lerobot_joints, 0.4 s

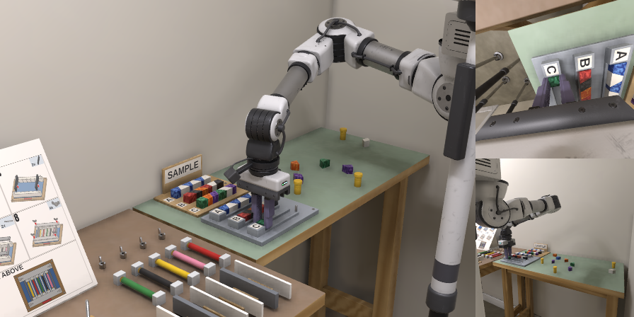R joints 0 100 -107 120 -89 72 13, 469 341 36, 1 -4 -100, 96 27 0, 19. Torso joints 627. Base. Camera -590 1162 701, 76 -54 -36, -57 -82 1
{"j1.pos": -0.2, "j2.pos": 100.4, "j3.pos": -107.3, "j4.pos": 119.9, "j5.pos": -89.0, "j6.pos": 72.1, "j7.pos": 12.7, "grip.pos": 17, "t1.pos": 627.0, "forward.pos": 0.0, "left.pos": 0.0, "turn_left.pos": 0.0}

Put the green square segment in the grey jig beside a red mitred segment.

{"j1.pos": -0.2, "j2.pos": 100.4, "j3.pos": -107.3, "j4.pos": 120.0, "j5.pos": -89.2, "j6.pos": 72.0, "j7.pos": 12.9, "grip.pos": 32, "t1.pos": 627.0, "forward.pos": -0.1, "left.pos": -0.1, "turn_left.pos": 0.0}
